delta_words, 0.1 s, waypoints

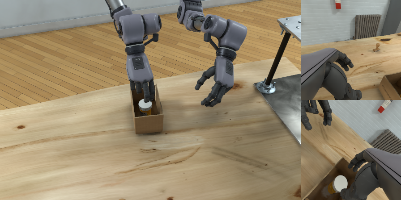R -18 657 677, 0 100 -1, 29 -1 -96, 55, tips 15 12 124, 24 82 125, 5 82 125, -11 40 66, -27 38 59. L 170 640 645, -56 82 -14, -22 1 97, 60, tips 15 -9 124, 24 -84 125, 5 -84 125, -11 -40 66, -27 -38 59. Base. Camera 793, 0 72 70, 100 0 0

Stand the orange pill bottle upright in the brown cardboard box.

R left 4 up 35 away 9 tipaway 0 open 1t500500500i500500500m500499500r500500500l500500500 L right 0 open 1t500500500i500500500m500500500r500500499l500500498 B501500500
